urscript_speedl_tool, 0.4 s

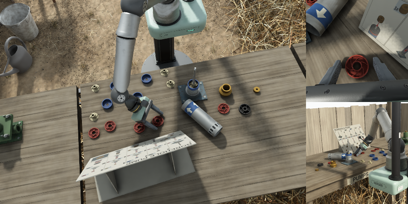R -65 1106 462, 66 71 -24, -34 0 -94, 70. Base. Camera 1124, -7 89 45, 100 8 0

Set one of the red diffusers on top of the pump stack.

speedl(in_tool([0.000, 0.000, 0.000, 0.00, 0.00, 0.00]), a=5)
rq_move(177)
set_base([0.000, 0.000, 0.000])
